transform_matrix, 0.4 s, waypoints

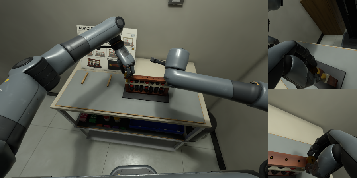R 555 -206 178, 1 1 -100, 83 -56 1, 17, tips 16 30 123, 25 63 124, 6 64 124, -14 42 57. L 591 29 179, 1 0 -100, 70 72 0, 17, tips 18 -31 123, 25 -64 124, 6 -64 125, -13 -42 57. Camera 125 -2 635, 62 -2 -79, -3 -100 0
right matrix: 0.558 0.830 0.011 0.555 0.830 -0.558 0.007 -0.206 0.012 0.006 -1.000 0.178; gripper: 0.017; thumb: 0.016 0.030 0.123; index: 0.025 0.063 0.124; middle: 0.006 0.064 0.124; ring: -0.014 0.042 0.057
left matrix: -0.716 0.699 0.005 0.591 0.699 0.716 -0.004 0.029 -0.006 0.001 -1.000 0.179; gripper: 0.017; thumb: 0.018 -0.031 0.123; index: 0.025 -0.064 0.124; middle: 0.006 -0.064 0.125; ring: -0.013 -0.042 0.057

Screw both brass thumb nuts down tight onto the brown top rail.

right matrix: 0.870 0.494 0.003 0.556 0.494 -0.870 -0.003 -0.207 0.002 0.004 -1.000 0.178; gripper: 0.003; thumb: 0.018 0.042 0.120; index: 0.025 0.058 0.123; middle: 0.006 0.059 0.122; ring: -0.013 0.042 0.057
left matrix: -0.327 0.945 0.006 0.591 0.945 0.327 0.001 0.028 -0.001 0.006 -1.000 0.180; gripper: 0.003; thumb: 0.018 -0.046 0.119; index: 0.024 -0.057 0.122; middle: 0.006 -0.056 0.122; ring: -0.013 -0.041 0.058
